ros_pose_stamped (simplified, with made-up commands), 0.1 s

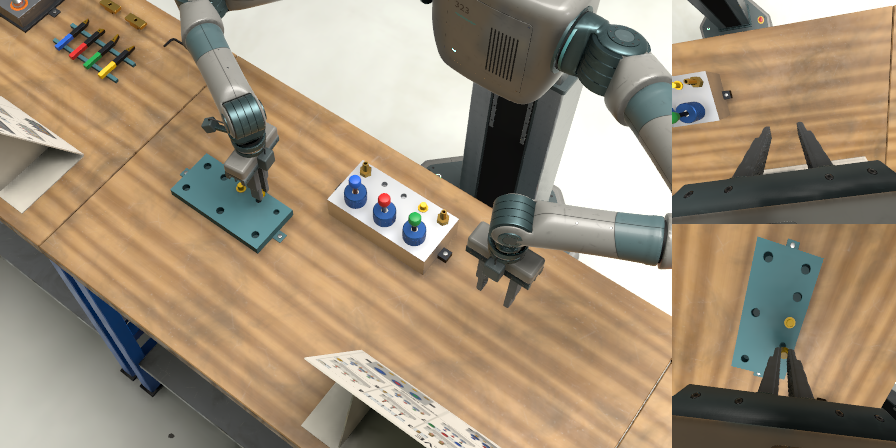R 557 -258 63, 0 0 -100, -99 -14 0, 12. L 502 290 163, 0 0 -100, 0 100 0, 48. Base. Camera 1227 569 1701, -37 -34 -86, -62 78 -4
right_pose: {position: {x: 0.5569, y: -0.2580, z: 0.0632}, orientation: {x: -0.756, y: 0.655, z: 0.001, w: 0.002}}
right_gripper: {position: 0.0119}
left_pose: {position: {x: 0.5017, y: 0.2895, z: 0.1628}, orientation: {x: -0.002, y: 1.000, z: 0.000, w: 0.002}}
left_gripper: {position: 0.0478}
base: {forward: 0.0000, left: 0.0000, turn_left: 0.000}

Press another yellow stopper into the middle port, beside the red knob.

right_pose: {position: {x: 0.5209, y: -0.2245, z: 0.0933}, orientation: {x: -0.793, y: 0.609, z: 0.001, w: -0.003}}
right_gripper: {position: 0.0003}
left_pose: {position: {x: 0.5012, y: 0.2899, z: 0.1624}, orientation: {x: -0.002, y: 1.000, z: 0.000, w: 0.002}}
base: {forward: 0.0001, left: -0.0001, turn_left: 0.000}
